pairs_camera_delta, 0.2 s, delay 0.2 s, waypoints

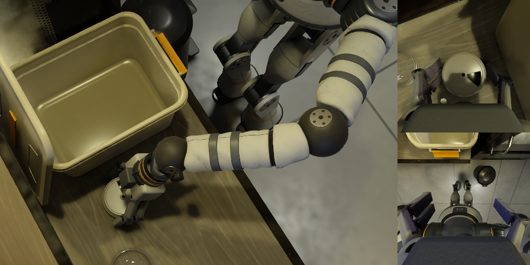R 5 -341 999, -7 31 95, -52 -82 23, 120. L -170 139 1184, -54 42 73, -24 -91 35, 92. Camera 1994, 7 -31 -95

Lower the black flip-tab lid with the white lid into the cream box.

R: position x=-1 y=+0 z=+0 | L: position x=+0 y=-4 z=-10 rotation rx=-0.1 ry=-0.1 rz=+0.1 grip=-3
